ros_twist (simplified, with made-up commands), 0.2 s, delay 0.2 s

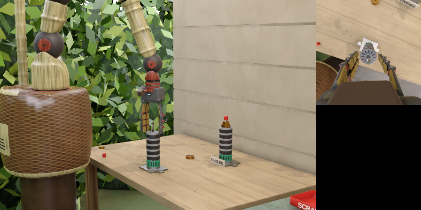R 380 -274 181, -1 1 -100, 38 -93 -1, 67. Base. Camera -653 -1913 581, 54 83 -15, 84 -54 -1

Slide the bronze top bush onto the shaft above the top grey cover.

twist: {linear: {x: 0.003, y: 0.002, z: 0.058}, angular: {x: 0.00, y: 0.00, z: 0.00}}
gripper: {position: 0.067}
cmd_vel: {linear: {x: 0.000, y: 0.000}, angular: {z: 0.00}}
